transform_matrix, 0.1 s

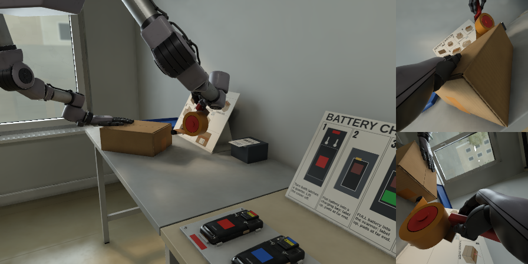R 446 -390 229, 65 7 -75, 39 82 42, 16, tips 17 28 124, 22 60 126, 5 59 124, -11 53 118, -26 39 102. L 440 37 51, 28 -37 -89, -54 70 -46, 29, tips 52 -105 74, 30 -143 97, 5 -155 101, -20 -145 97, -44 -122 85. Base. Camera -717 -707 434, 93 26 -26, 28 -96 1
right matrix: -0.647 0.391 0.655 0.446 0.569 0.819 0.074 -0.390 -0.507 0.421 -0.752 0.229; gripper: 0.016; thumb: 0.017 0.028 0.124; index: 0.022 0.060 0.126; middle: 0.005 0.059 0.124; ring: -0.011 0.053 0.118; little: -0.026 0.039 0.102
left matrix: -0.794 -0.539 0.279 0.440 -0.607 0.704 -0.369 0.037 0.003 -0.462 -0.887 0.051; gripper: 0.029; thumb: 0.052 -0.105 0.074; index: 0.030 -0.143 0.097; middle: 0.005 -0.155 0.101; ring: -0.020 -0.145 0.097; little: -0.044 -0.122 0.085
base: 0.000 0.000 0.000

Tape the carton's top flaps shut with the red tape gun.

right matrix: -0.724 0.149 0.674 0.440 0.361 0.914 0.186 -0.377 -0.588 0.378 -0.715 0.218; gripper: 0.001; thumb: 0.019 0.062 0.110; index: 0.020 0.041 0.118; middle: 0.005 0.053 0.121; ring: -0.011 0.051 0.118; little: -0.025 0.031 0.096
left matrix: -0.796 -0.540 0.274 0.438 -0.606 0.710 -0.359 0.038 0.000 -0.452 -0.892 0.043; thumb: 0.051 -0.105 0.074; index: 0.030 -0.140 0.100; middle: 0.005 -0.156 0.096; ring: -0.020 -0.144 0.099; little: -0.045 -0.122 0.086
